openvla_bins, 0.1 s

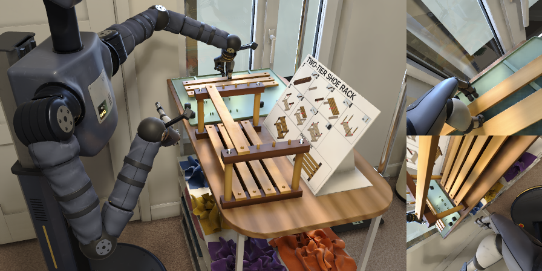R -113 -49 1286, -18 -54 82, 42 72 56, 96, tips 15 -12 123, 21 106 124, 4 106 125, -13 107 122, -28 104 102. L 106 -260 1826, 1 84 54, 24 52 -82, 38, tips 15 -21 125, 24 -73 125, 6 -73 125, -10 -40 66, -21 -40 59. Base. Camera 806, -1 -84 -55

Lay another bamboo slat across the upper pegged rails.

128 128 128 128 128 128 255 128 128 128 128 128 128 128 128 128 128 128 128 128 128 128 128 128 128 128 128 128 84 128 123 128 128 131 128 128 131 128 128 128 128 128 128 128 128 128 128
